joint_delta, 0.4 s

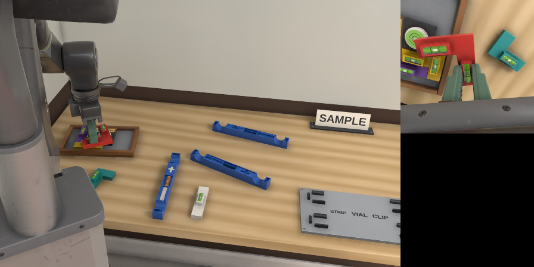R joints 20 28 100 1 53 76, 422 -203 88, 0 1 -100, -99 13 0, 13. Torso joints 388. Camera -533 10 760, 71 -40 -57, -48 -88 2

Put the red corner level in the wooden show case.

R552568425495507671487
